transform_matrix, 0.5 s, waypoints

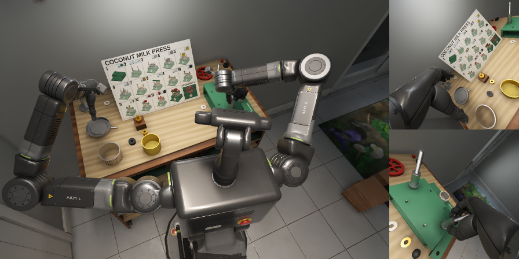R 444 -180 148, 0 0 -100, 51 -86 0, 19, tips 15 29 125, 24 64 126, 6 64 125, -10 43 56, -22 41 51. L 372 370 320, 0 0 -100, -98 18 0, 96, tips 15 12 123, 21 -106 124, 4 -106 125, -13 -107 122, -28 -104 102. Base. Camera -229 139 977, 54 -12 -83, -19 -98 1
right matrix: 0.862 0.507 -0.001 0.444 0.507 -0.862 0.001 -0.180 0.000 -0.002 -1.000 0.148; gripper: 0.019; thumb: 0.015 0.029 0.125; index: 0.024 0.064 0.126; middle: 0.006 0.064 0.125; ring: -0.010 0.043 0.056; little: -0.022 0.041 0.051
left matrix: -0.177 -0.984 -0.003 0.372 -0.984 0.177 0.003 0.370 -0.002 0.003 -1.000 0.320; gripper: 0.096; thumb: 0.015 0.012 0.123; index: 0.021 -0.106 0.124; middle: 0.004 -0.106 0.125; ring: -0.013 -0.107 0.122; little: -0.028 -0.104 0.102
base: 0.000 0.000 0.000

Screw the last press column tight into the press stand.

right matrix: -0.008 1.000 -0.002 0.442 1.000 0.008 0.001 -0.182 0.001 -0.002 -1.000 0.149; gripper: 0.024; thumb: 0.015 0.027 0.125; index: 0.024 0.066 0.126; middle: 0.006 0.066 0.125; ring: -0.010 0.041 0.060; little: -0.021 0.039 0.058
left matrix: -0.177 -0.984 -0.003 0.371 -0.984 0.177 0.003 0.369 -0.003 0.003 -1.000 0.320
